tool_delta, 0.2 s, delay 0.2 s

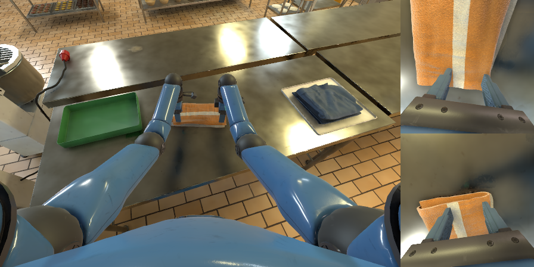R 117 698 568, 0 100 0, -4 0 -100, 63. L -118 697 572, 0 100 0, -3 0 -100, 63. Base. Head 0 57. Camera 735, 0 84 54, 100 0 0

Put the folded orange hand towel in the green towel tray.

R500501509 L500500510500501500500 B500500500 E500500
